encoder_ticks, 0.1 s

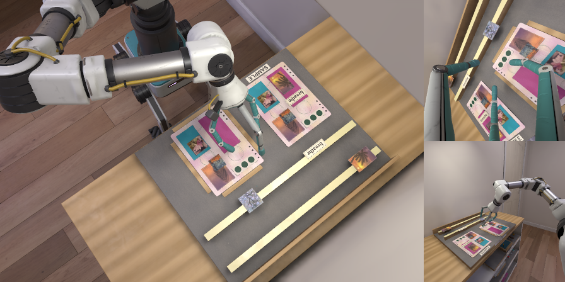R joints 146 35 -105 111 -95 72 72, 660 -38 93, 58 6 -81, -81 -9 -58, 81, tips 0 -47 199, 41 24 199, -41 24 199. Torso joints 113. Base. Camera 861 -271 997, -27 16 -95, 52 85 0
3707,2441,848,3313,966,2872,2864,81,0,-47,199,41,24,199,-41,24,199,113,0,0,2048

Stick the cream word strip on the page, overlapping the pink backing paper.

3672,2339,860,3201,954,2863,2861,81,0,-46,199,41,24,199,-40,24,199,113,0,0,2048
